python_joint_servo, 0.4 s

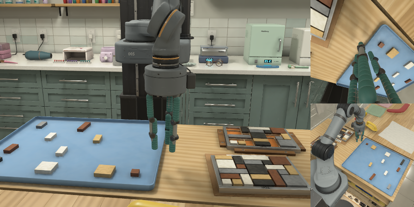R joints -47 42 55 81 -14 51 -87, 608 149 74, 0 0 -100, 98 -21 0, 38. Torso joints 863. Base. Camera 1324 215 406, -95 -12 -30, -12 99 0
arm.servo_j([-0.816, 0.734, 0.966, 1.415, -0.237, 0.886, -1.512])
arm.gripper.move(0.038)
torso.move(0.863)
base.move(0.000, 0.000, 0.000)

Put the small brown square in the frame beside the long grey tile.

arm.servo_j([-0.672, 0.692, 1.080, 1.221, -0.273, 0.973, -1.611])
